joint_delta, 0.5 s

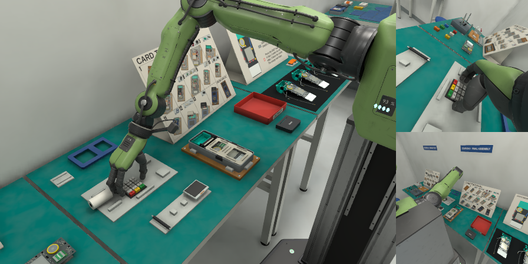R joints -51 112 94 -2 108, 475 -469 843, 2 0 -100, 100 8 2, 63, tips 15 8 124, 24 86 125, 6 86 125, -10 40 66. Torso joints 657. Base. Camera 791 93 1443, -59 -57 -57, -70 71 0

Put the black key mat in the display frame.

R500501499501501501t500500500i500500500m500500500r500500500 T495
